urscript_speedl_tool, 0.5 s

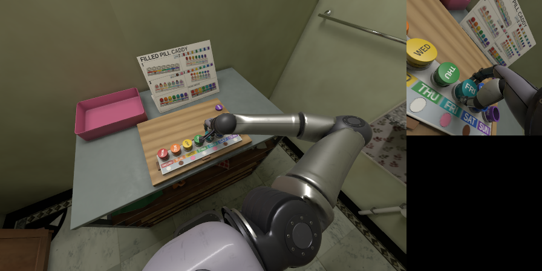R 28 511 367, 0 100 0, -33 -1 94, 37, tips 13 14 104, 20 63 106, 5 63 105, -8 36 47. Base. Head -26 55. Camera 591, 0 82 57, 100 0 0

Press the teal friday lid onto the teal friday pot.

speedl(in_tool([0.001, 0.000, 0.019, 0.00, 0.00, 0.00]), a=5)
rq_move(191)
set_thumb([0.004, 0.048, -0.025])
set_index([-0.002, -0.025, -0.010])
set_middle([0.000, -0.024, -0.010])
set_ring([0.000, 0.000, 0.002])
set_base([0.000, 0.000, 0.000])
set_head([0.00, 0.00])
